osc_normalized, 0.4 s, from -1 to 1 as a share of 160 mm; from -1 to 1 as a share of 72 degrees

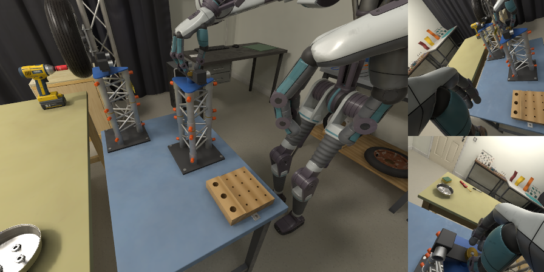R 606 -96 1095, 5 0 -100, 100 -6 5, 20, tips 21 35 153, 34 77 155, 9 76 154. L 562 380 1134, 0 0 -100, -70 71 0, 48, tips 21 -24 153, 34 -92 155, 10 -93 155. Base. Camera 797 528 1283, -29 -75 -60, -93 36 -1

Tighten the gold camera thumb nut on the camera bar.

[0.003, 0.003, 0.040, -0.003, -0.002, 0.228, 0.51, 0.004, -0.012, 0.001, 0.001, 0.037, 0.000, 0.000, 0.037, 0.000, 0.000, 0.000, 0.000, 0.000, 0.000, 0.000, 0.18, 0.000, 0.000, 0.000, 0.000, 0.000, 0.000, 0.000, 0.000, 0.000, 0.000, 0.000, 0.000]
